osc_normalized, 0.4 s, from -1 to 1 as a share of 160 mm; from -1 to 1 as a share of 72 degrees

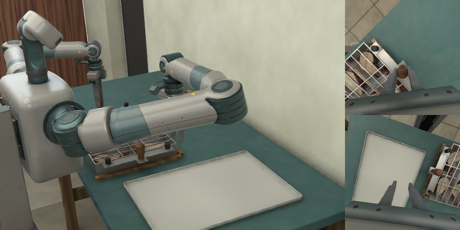R 448 -159 200, 0 0 -100, -3 100 0, 42. L 454 540 98, -1 0 -100, 64 77 0, 34. Base. Camera -307 -1420 929, 46 79 -40, 85 -53 -5

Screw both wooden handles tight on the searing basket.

[-0.152, 0.421, 0.003, 0.002, 0.000, 0.547, 0.34, 0.001, 0.002, -0.001, 0.000, 0.000, 0.000, 0.55, 0.000, 0.000, 0.000]
